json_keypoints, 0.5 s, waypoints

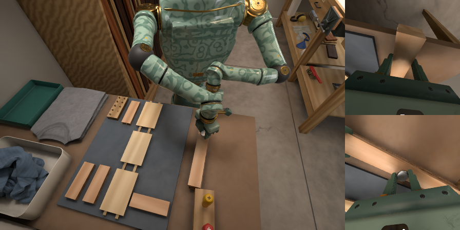R 515 -32 875, 0 0 -100, 93 37 0, 30. L 364 21 841, 34 -12 -93, 33 94 0, 50. Base. Camera 913 -185 1569, -60 2 -80, 8 100 -3
{"right": {"points": [514.5, -31.6, 995.2, 491.4, -41.1, 875.2, 538.0, -22.7, 875.2]}, "left": {"points": [322.9, 35.3, 953.4, 375.1, 53.8, 841.4, 352.2, -11.9, 841.5]}, "base": [0.0, 0.0, 0.000]}

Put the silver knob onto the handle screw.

{"right": {"points": [515.4, -31.5, 997.2, 498.2, -57.0, 877.4, 531.5, -6.9, 877.1]}, "left": {"points": [323.2, 35.1, 953.2, 373.4, 49.4, 841.1, 354.2, -6.9, 841.1]}, "base": [-0.2, 0.1, 0.000]}
